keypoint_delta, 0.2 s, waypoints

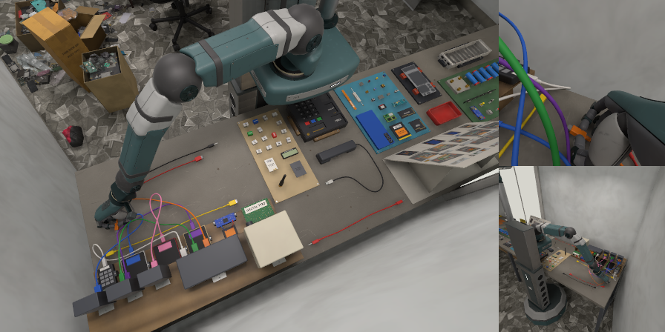R -419 895 137, 6 94 -34, -98 -1 -18, 1, tips 18 35 106, 20 57 107, 7 44 67. Base. Camera 1690, 3 93 38, 100 -3 0

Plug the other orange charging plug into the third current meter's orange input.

R500498500495500499504500501t502522487i503480486m500500498 B500500500
